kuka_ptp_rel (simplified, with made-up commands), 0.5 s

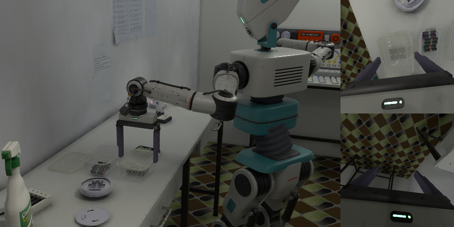R joints 114 73 -111 92 -106 79 -119, 534 -532 141, 35 -29 -89, 65 76 0, 128. L joints 98 143 -88 105 86 -98 -90, 42 642 67, 0 0 -100, 79 61 0, 124. Torso joints 367. Base. Camera -1122 1278 648, 79 -53 -30, -55 -84 2

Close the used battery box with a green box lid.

R: PTP_REL {A1 0.10, A2 -0.02, A3 0.05, A4 -0.08, A5 0.07, A6 0.11, A7 -0.10}
L: PTP_REL {A1 -5.18, A2 -0.70, A3 7.29, A4 -0.54, A5 5.02, A6 -2.89, A7 0.55}
L: GRIP(128.0)
SET_torso({t1 -1.2})
